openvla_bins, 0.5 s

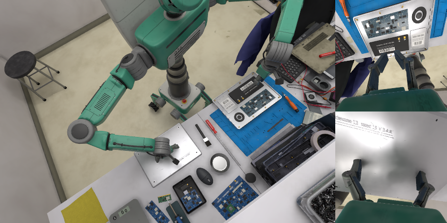R -1 237 1003, 13 36 92, -83 55 -10, 116. L 456 -152 891, 13 36 93, -82 57 -11, 18. Base. Camera 1767, -12 -36 -92

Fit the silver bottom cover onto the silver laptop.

114 107 134 128 128 128 255 118 136 132 128 128 128 40 128 128 128
